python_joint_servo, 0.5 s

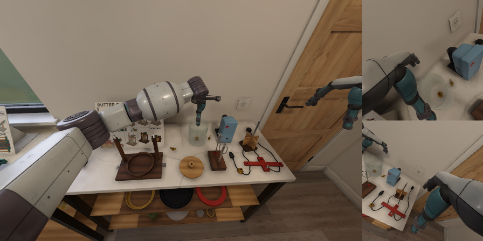R joints -14 77 52 117 79 -82 17, 503 -571 404, 1 0 -100, 100 0 1, 119, tips 21 -14 152, 30 130 154, 6 130 155. L joints 86 14 -77 86 44 -76 56, 774 -158 211, 0 0 -100, -97 26 0, 119, tips 21 32 141, 30 -147 142, 6 -148 142. Torso joints 547. Base. Head -4 38. Camera 142 -5 679, 78 -5 -62, -6 -100 0
right.servo_j([-0.245, 1.338, 0.910, 2.045, 1.385, -1.439, 0.289])
right.gripper.move(0.119)
right.move_thumb(0.021, -0.014, 0.152)
right.move_index(0.030, 0.130, 0.154)
right.move_middle(0.006, 0.130, 0.155)
left.servo_j([1.508, 0.239, -1.345, 1.498, 0.769, -1.328, 0.976])
left.gripper.move(0.119)
left.move_thumb(0.021, 0.032, 0.141)
left.move_index(0.030, -0.147, 0.142)
left.move_middle(0.006, -0.148, 0.142)
torso.move(0.547)
base.move(0.000, 0.000, 0.000)
head.move(-0.063, 0.672)

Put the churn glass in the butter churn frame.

left.servo_j([1.474, 0.240, -1.380, 1.483, 0.736, -1.280, 0.994])
